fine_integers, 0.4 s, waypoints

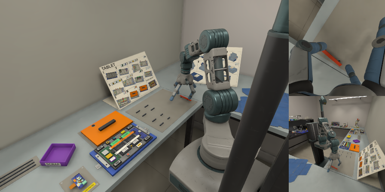R 486 -302 873, 0 1 -100, 100 3 0, 78, tips 0 -48 157, 125 0 138, 0 49 158, -124 0 138. Base. Camera -138 514 1473, 68 -52 -52, -63 -78 -4
48599,-30220,87297,-21840,-22490,-22,7794,0,-4837,15737,12451,0,13755,0,4856,15771,-12373,0,13827,0,0,0

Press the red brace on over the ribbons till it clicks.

48911,-33005,86542,-22133,-22350,-2,7801,0,-4843,15733,12443,0,13764,0,4866,15764,-12365,0,13835,0,1,1
